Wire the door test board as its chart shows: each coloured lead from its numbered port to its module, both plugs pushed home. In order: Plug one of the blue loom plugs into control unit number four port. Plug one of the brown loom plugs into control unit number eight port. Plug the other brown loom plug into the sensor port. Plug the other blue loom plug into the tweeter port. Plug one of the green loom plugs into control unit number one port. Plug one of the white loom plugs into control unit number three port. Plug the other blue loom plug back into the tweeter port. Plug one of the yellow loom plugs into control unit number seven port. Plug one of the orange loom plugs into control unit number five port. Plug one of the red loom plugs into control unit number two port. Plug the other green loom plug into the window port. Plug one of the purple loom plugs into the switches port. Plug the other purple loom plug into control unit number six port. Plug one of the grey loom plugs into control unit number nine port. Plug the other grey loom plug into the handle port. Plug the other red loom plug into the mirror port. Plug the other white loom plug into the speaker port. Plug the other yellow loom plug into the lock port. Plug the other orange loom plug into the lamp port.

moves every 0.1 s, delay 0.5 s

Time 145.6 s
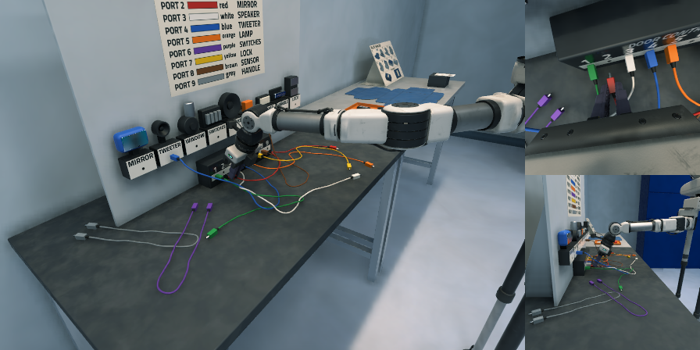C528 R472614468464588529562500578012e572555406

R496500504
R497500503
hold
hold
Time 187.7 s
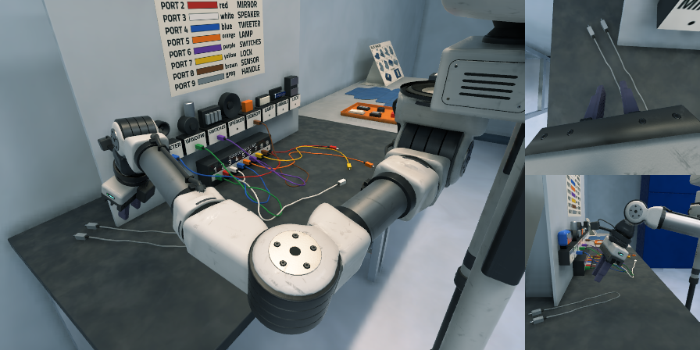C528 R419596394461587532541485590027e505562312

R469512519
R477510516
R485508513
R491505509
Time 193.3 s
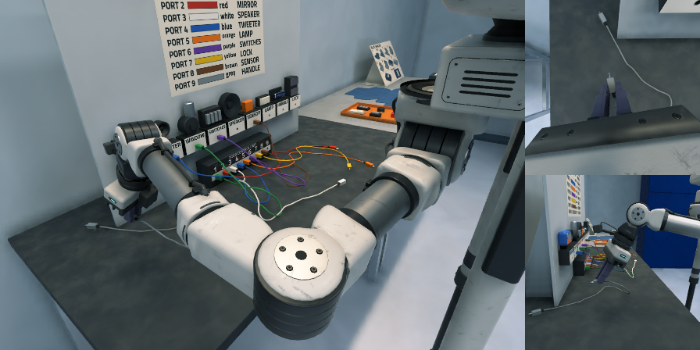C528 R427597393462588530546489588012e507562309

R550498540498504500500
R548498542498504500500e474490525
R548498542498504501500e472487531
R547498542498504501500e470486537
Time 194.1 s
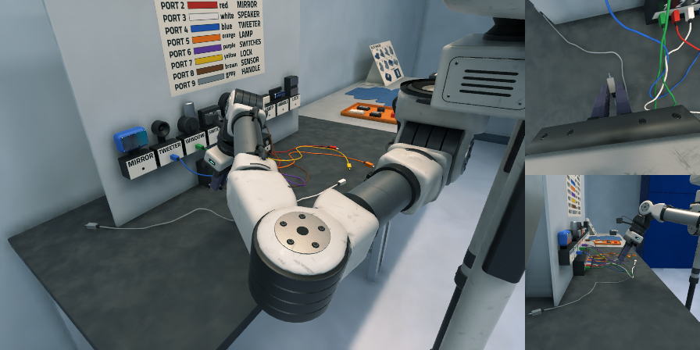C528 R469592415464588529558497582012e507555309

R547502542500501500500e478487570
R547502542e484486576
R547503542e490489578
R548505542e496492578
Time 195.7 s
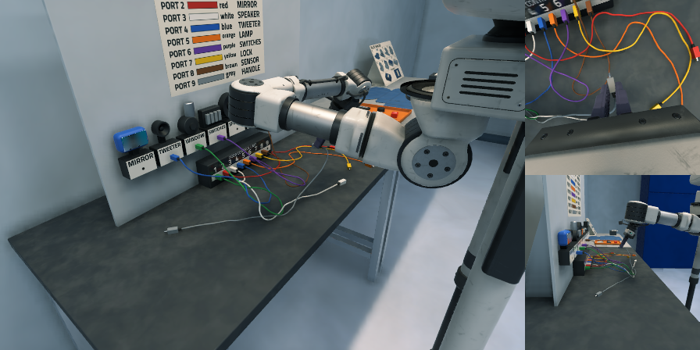C528 R542599489463589528562501578012e492542415

R465512521e498508498
R474513514e498508498
R482513510e498508498
R489510506
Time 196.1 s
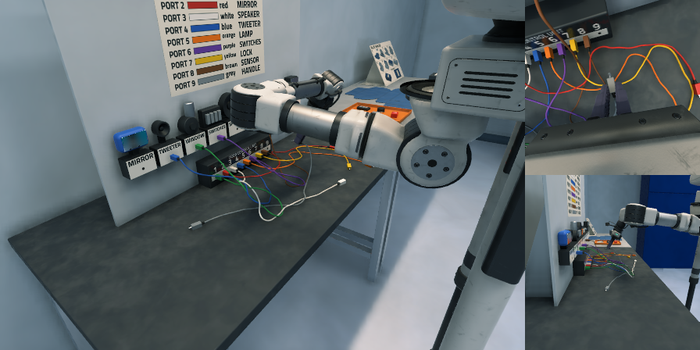C528 R526602506464589529562500578012e493544417

R494508503
hold
R499502501
hold
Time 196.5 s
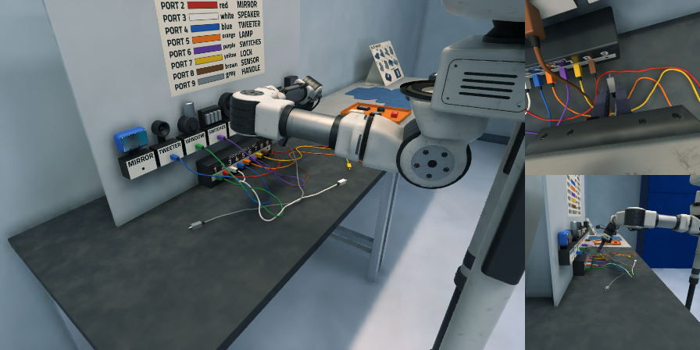C528 R514607513464589529562500578012e492548416

hold
hold
R501499499
R501498499
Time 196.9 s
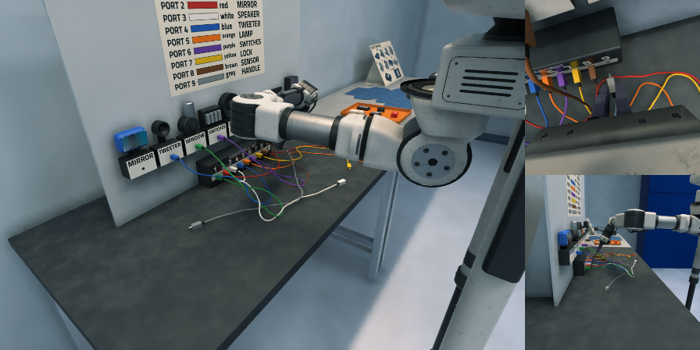C528 R511610515463588529563500578012e492550417

R497498502
R493499506
R492501508
R493501506
R496505503
R498510501
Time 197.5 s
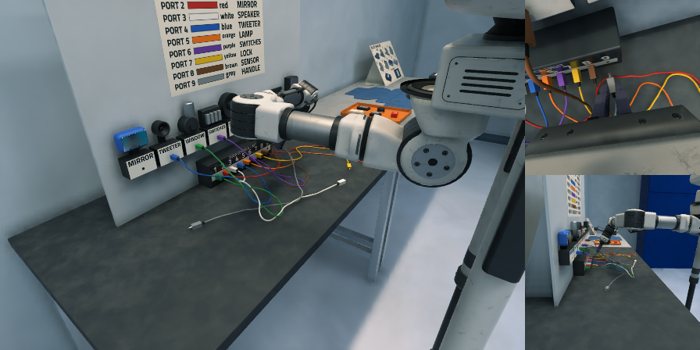C528 R512610514463588529562500578012e492550417

R500511500
R500507500
R500503500
hold
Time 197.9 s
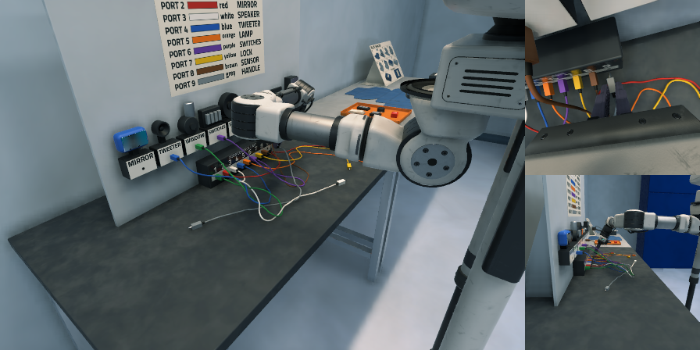C528 R509610517463588529563500578012e492550417

R499500501
R498500502
R497500503
R496500503
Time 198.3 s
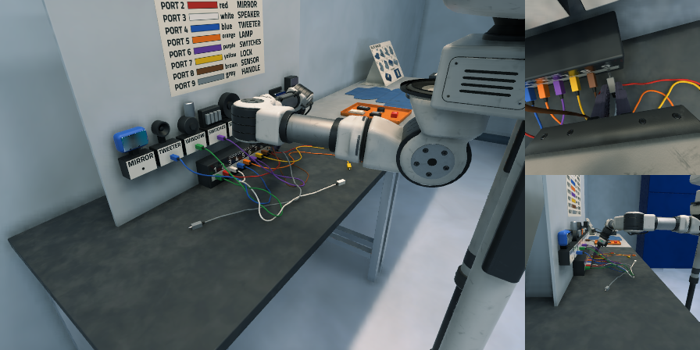C528 R508613517463588529563500578012e492552418

R496500503
R497500503
hold
Re499495499
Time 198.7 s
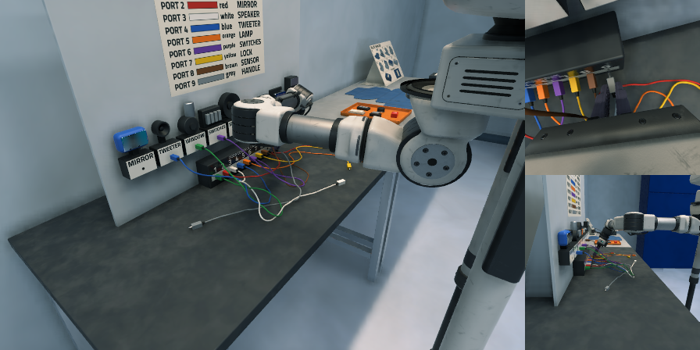C528 R508613518463588529563500578012e492553418

R499500501501501500500
hold
hold
R497500503
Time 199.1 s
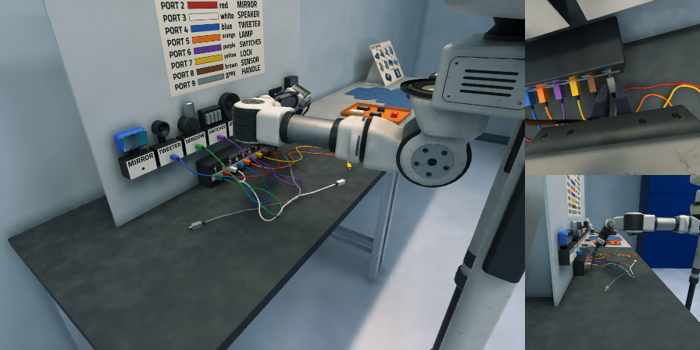C528 R507614519464589529563500578012e493553418

R494500505
R493500506
R492500506
R493500506501500501500
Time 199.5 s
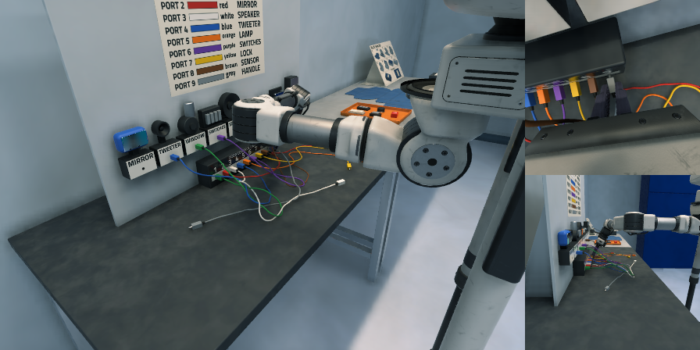C528 R506614519464589529563500578012e493553418

hold
hold
R495500505
R494500505
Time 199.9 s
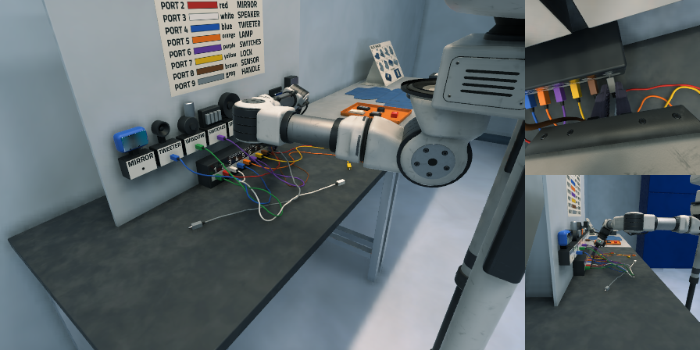C528 R506613519464589529563500578012e493553418

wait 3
R498500502
R501500499
Re499496498
R501500499
hold
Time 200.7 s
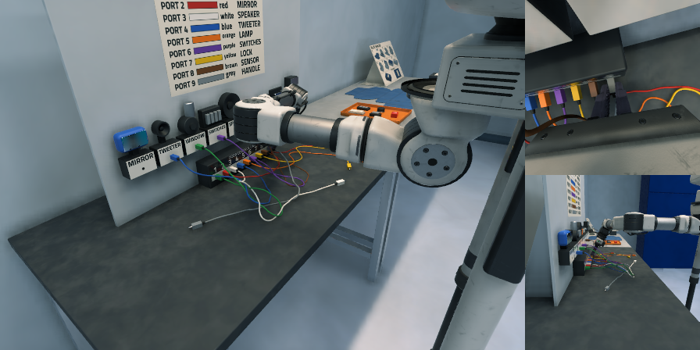C528 R505613520465589528563500578012e493553419

hold
R501499499500500500515
hold
hold
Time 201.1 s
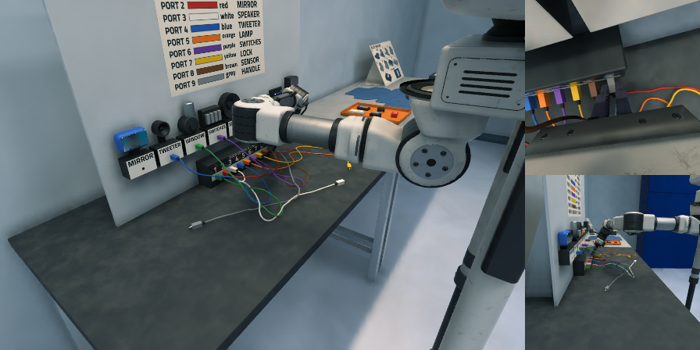C528 R505614520464588530563500578012e493553418

hold
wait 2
R501499499
R504489496
R509476492
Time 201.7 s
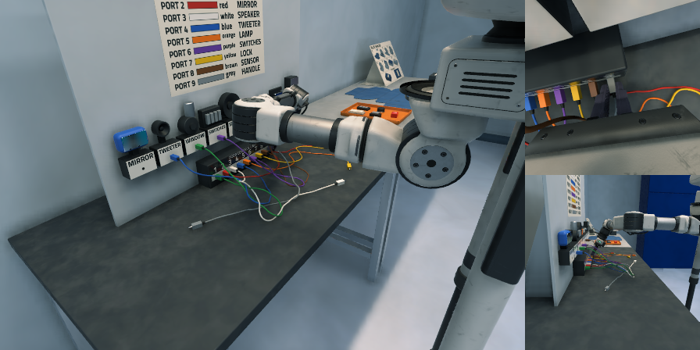C528 R505614520464588530563500578020e493552418

R518462483e497478492
R526456474500499500500e496474489
R527459461499498500500e493475482
R522468450499496500500e490479475
R510477441499492500500e487482466
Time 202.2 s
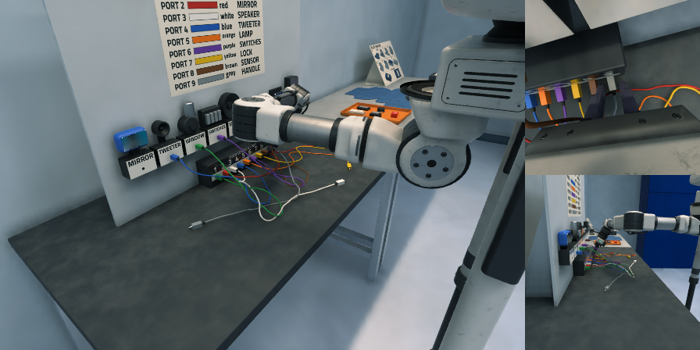C528 R506612519464588530563500578027e493551418

R498482437500488500500e486487460
R483487438499485500500e486491456
R471492440499482499500e487494451
R463494442499480499500e489496448
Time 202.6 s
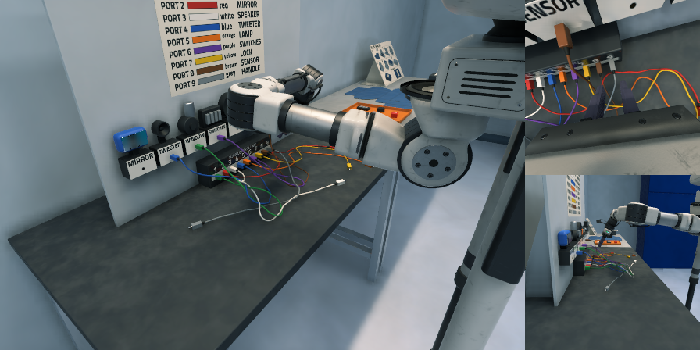C528 R515595509463588530562500578027e491542413

R460496443499479500500e492495446
R459496444499479500500e500480445
R458497444499478500500e503480443
R456500446500477500500e504491446
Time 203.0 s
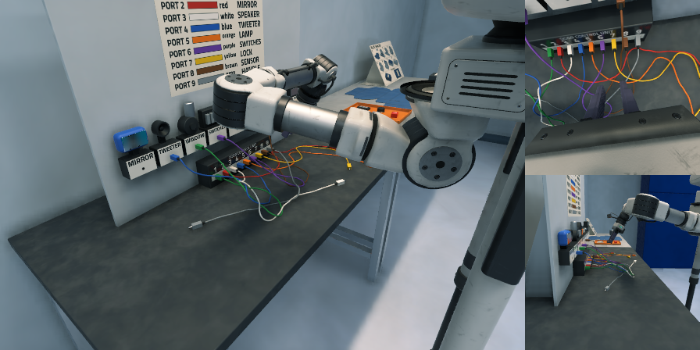C528 R516587484459588524550499587027e486536397

R455503448500477500500e505501450
R453506450499476500500e506503455
R453507451499476500500e507505460
R453508453500476500500e508505464
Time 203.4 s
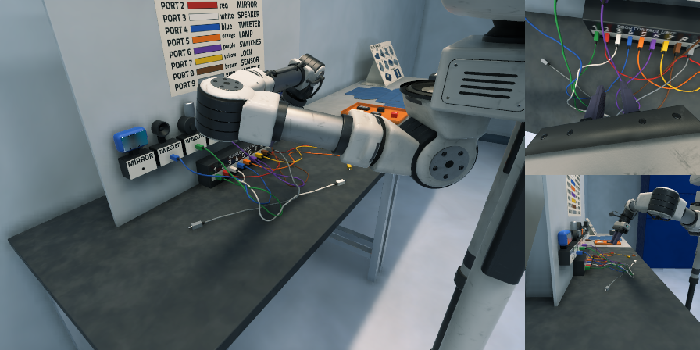C528 R501585460455588511523500597027e483532374

R454511455500477500500e508506469
R456518463500479501500e505510479
R460525473499482501500e500515491
R468530485499486500500e496517501
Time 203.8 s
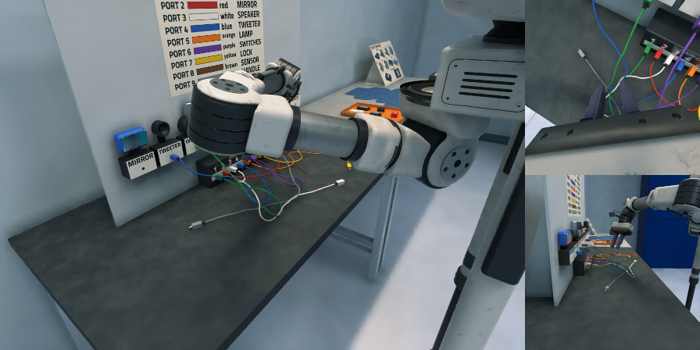C528 R483586438454589496491500600027e486531353

R476531494500490500500e495516505
R485528499500494501500e495515507
R492522500500497501500e497510504
R497515501
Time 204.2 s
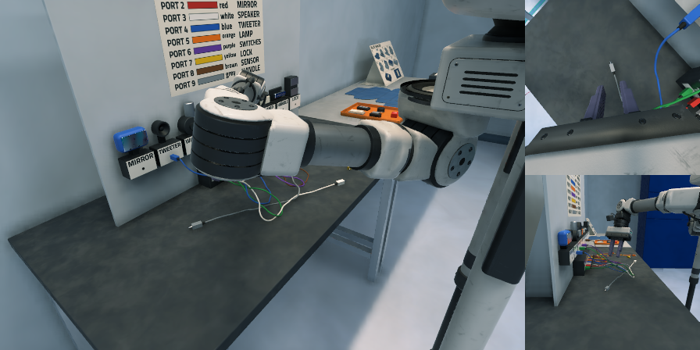C528 R464591419458589481459500591027e489534340

R499510501
R500505501
hold
hold
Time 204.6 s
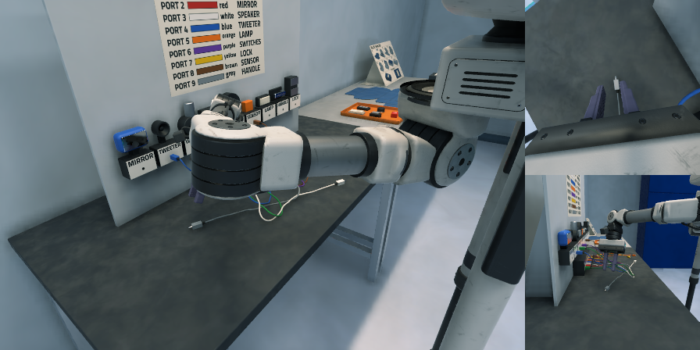C528 R453603415461588474445500583027e488541341

hold
hold
R501513500500504500500
R502525500500508500500
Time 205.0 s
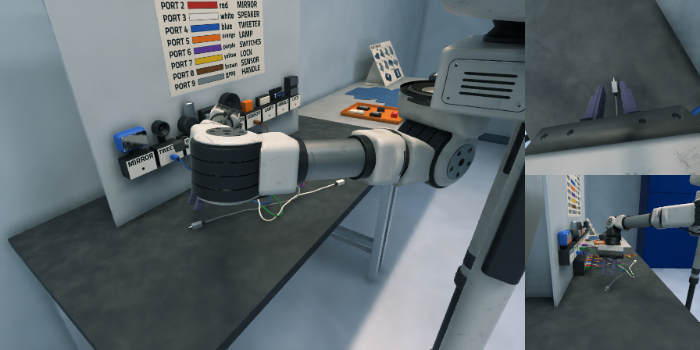C528 R452608415461588474444500583027e487543341

R502528500500507500500
R501523500500504500500e500508498
R501517501500502500500
R500512500
R500507500
